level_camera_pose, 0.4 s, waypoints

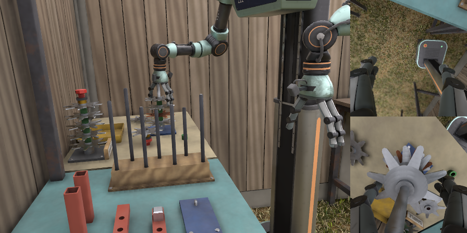R -88 259 1320, -6 100 6, 76 9 -64, 113, tips 0 -66 146, 12 64 147, -12 64 147. L 337 234 667, 0 100 0, -36 0 93, 126, tips 0 75 145, 12 -74 147, -12 -74 147. Base. Camera 422, -1 25 97, 100 5 0
R478565580494600506576509436113t500500500i500500500m500500500 L584558417500600500464500593126t500500500i500500500m500500500 B500500500

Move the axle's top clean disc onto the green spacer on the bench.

R478565580493600506576509436103t500509500i500492500m500493500 B500499500
